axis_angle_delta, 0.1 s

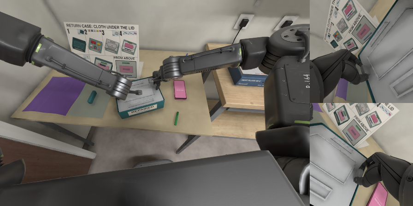R 514 -63 911, -4 9 -99, 98 20 -2, 14, tips 14 21 104, 14 57 105, 6 38 53, -9 36 47, -18 35 43. L 475 135 908, 2 28 -96, -98 -20 -7, 14, tips 12 -21 104, 12 -58 105, 5 -38 53, -9 -36 47, -18 -35 42. Base. Camera 124 -9 1349, 54 -7 -84, -12 -99 0

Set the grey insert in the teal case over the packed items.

right position: 0.0 0.0 -0.2; rotation: 0.38 0.61 0.69 0.1; gripper: 0.0; thumb: 0.2 2.8 -1.1; index: 0.4 -2.9 -1.2; middle: 0.0 0.0 0.0; ring: 0.0 0.0 0.0; little: 0.0 0.0 0.0
left position: 0.0 0.0 -0.2; gripper: 0.0; thumb: 0.3 -2.7 -1.0; index: 0.5 2.8 -1.1; middle: 0.0 0.0 0.0; ring: 0.0 0.0 0.0; little: 0.0 0.0 0.0
base: 0.0 0.0 0.0
